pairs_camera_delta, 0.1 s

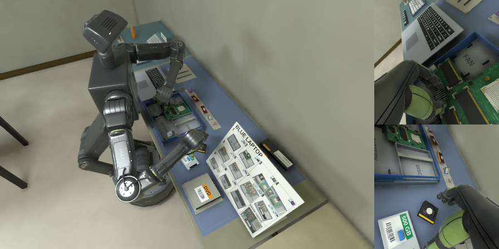R 43 103 1002, 2 65 76, 29 -73 62, 96, tips 15 -12 123, 21 106 124, 4 106 125, -13 107 122, -28 104 102. L -139 -109 1242, 1 64 77, 43 69 -58, 16, tips 15 -30 124, 24 -61 126, 6 -61 125, -10 -40 58, -21 -40 53. Base. Camera 1737, -2 -64 -77

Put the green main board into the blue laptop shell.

R: position x=+0 y=+0 z=+0 | L: position x=+0 y=+1 z=+2 rotation rx=+0.7 ry=+1.4 rz=-1.2 grip=-14 thumb thumb_x=+3 thumb_y=-26 thumb_z=-10 index index_x=-2 index_y=+14 index_z=-5 middle middle_x=+0 middle_y=+12 middle_z=-5 ring ring_x=+0 ring_y=-1 ring_z=-1 little little_x=+0 little_y=-1 little_z=-2 | base forward=+0 left=+0 turn_left=+0.0
